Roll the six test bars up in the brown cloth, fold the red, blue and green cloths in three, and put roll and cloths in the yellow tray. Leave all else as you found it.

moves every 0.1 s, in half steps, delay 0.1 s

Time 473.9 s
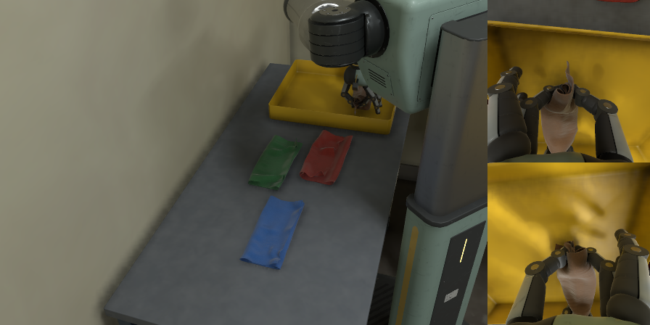C538 R592736663500600500594500465000t500497644i523577645m500515646r477587642e645619636 L577737624500600500406500534000t500507642i523422645m500490643r477422645e528629580

R481516503 L479518503
R479514503 L479516505500500500500
R479514505 L479514505
R479512507 L479512505
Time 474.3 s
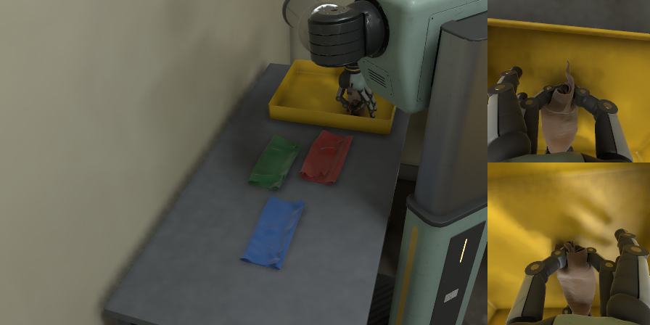C538 R588741664500600500594500465000t500497644i523577645m500515646r477587642e640622636 L573741625500600500406500534000t500507642i523422645m500490643r477422645e528632579

R483508505 L481508503
R488504502 L486504502
R494500499 L492502499
hold
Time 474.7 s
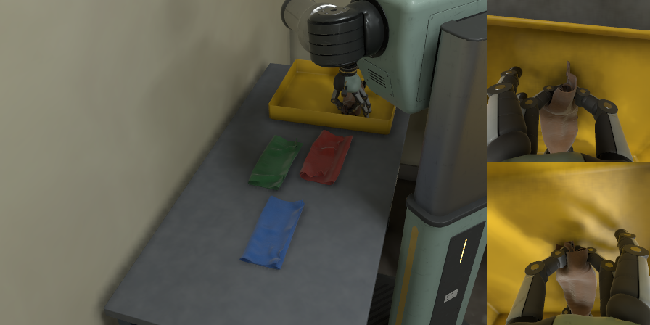C538 R585742666500600500594500465000t500497644i523577645m500515646r477587642e636624635 L570743626500600500406500534000t500507642i523422645m500490643r477422645e527633579

hold
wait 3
L499496496
hold
hold
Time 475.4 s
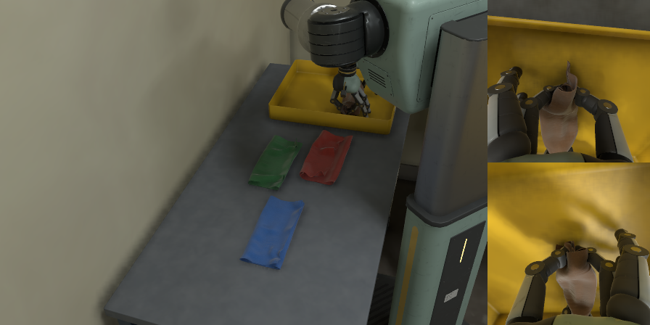C538 R585742666500600500594500465000t500497644i523577645m500515646r477587642e636624635 L570743626500600500406500534000t500507642i523422645m500490643r477422645e526632579

hold
R498500498t500523485i500503499m500462477r500504497 L498500498t500482489i500498499m500529483r500498499
Rt500496498i500512493m500488494 Lt500505500i500488494m500504498r500489494
Rt500463502i500514492m500522501r500510493 L499498496t500534504i500486492m500472505r500483490
Rt500457501i500519488m500536501r500517487 Lt500543503i500482489m500459504r500481488
